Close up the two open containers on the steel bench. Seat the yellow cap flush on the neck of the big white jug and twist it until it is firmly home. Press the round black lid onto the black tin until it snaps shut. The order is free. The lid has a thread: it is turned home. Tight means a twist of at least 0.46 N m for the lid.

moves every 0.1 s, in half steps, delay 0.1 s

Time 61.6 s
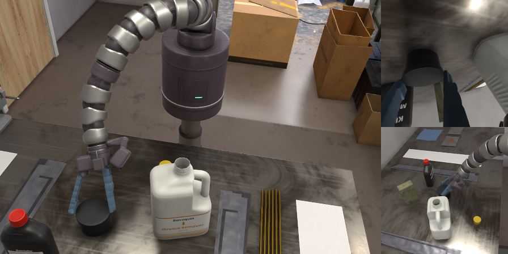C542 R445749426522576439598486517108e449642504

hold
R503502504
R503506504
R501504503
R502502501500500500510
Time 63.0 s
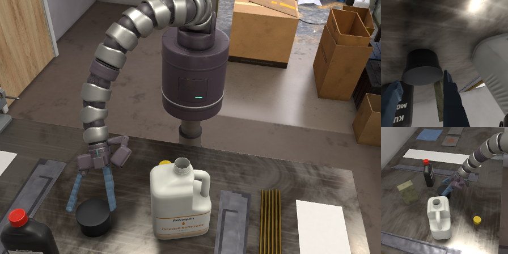C542 R446746428522577440597487519106e446635507

R540484588515464519500
R540498597519460520500
R542508601519456520500
R542512602521456521500
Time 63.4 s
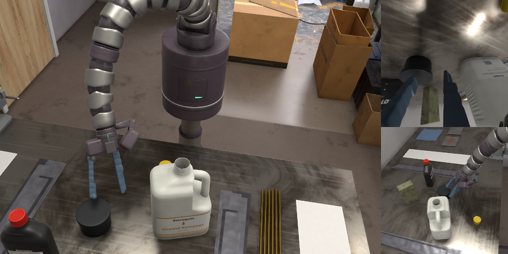C542 R454744447524585454590497542079e444624513

R544514601521456521500
R542514601520454523500
R544516601521454521500
R543518599523456522500
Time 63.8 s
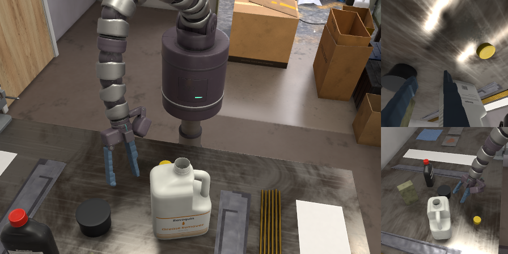C542 R463747465522593470575504566079e448619513

R548518599522456524500
R549516595520456523500
R552516590520458523500
R553516583519462520500
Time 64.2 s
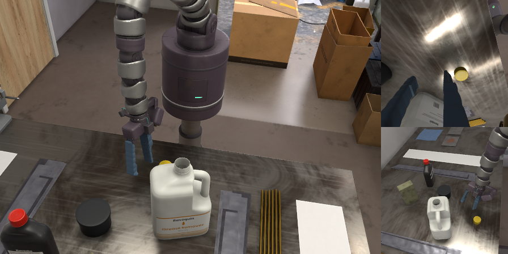C542 R472751486512598488550504587079e461615508

R541512562515470516500
R530508543513478511500
R515502523507488508500
R507500508503494504500
